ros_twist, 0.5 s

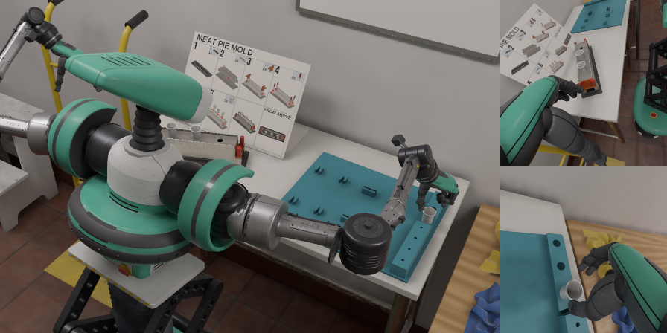R 555 -522 80, 0 -1 -100, 82 -58 0, 49, tips 15 15 125, 23 78 126, 6 79 125, -10 40 66, -22 39 59. L 245 461 229, -19 -15 -97, -62 78 0, 96, tips 15 12 123, 21 -106 124, 4 -106 125, -13 -107 122, -28 -104 102. Base. Camera -648 -762 1105, 64 44 -63, 58 -82 2

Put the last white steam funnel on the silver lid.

right_twist: {linear: {x: -0.002, y: -0.001, z: -0.038}, angular: {x: 0.00, y: 0.00, z: 0.02}}
right_gripper: {position: 0.049}
right_thumb: {thumb_x: 0.000, thumb_y: 0.000, thumb_z: 0.000}
right_index: {index_x: 0.000, index_y: 0.000, index_z: 0.000}
right_middle: {middle_x: 0.000, middle_y: 0.000, middle_z: 0.000}
right_ring: {ring_x: 0.000, ring_y: 0.000, ring_z: 0.000}
right_little: {little_x: 0.000, little_y: 0.000, little_z: 0.000}
left_twist: {linear: {x: 0.000, y: 0.000, z: 0.000}, angular: {x: 0.00, y: 0.00, z: 0.00}}
left_gripper: {position: 0.096}
left_thumb: {thumb_x: 0.000, thumb_y: 0.000, thumb_z: 0.000}
left_index: {index_x: 0.000, index_y: 0.000, index_z: 0.000}
left_middle: {middle_x: 0.000, middle_y: 0.000, middle_z: 0.000}
left_ring: {ring_x: 0.000, ring_y: 0.000, ring_z: 0.000}
left_little: {little_x: 0.000, little_y: 0.000, little_z: 0.000}
cmd_vel: {linear: {x: 0.000, y: 0.000}, angular: {z: 0.000}}
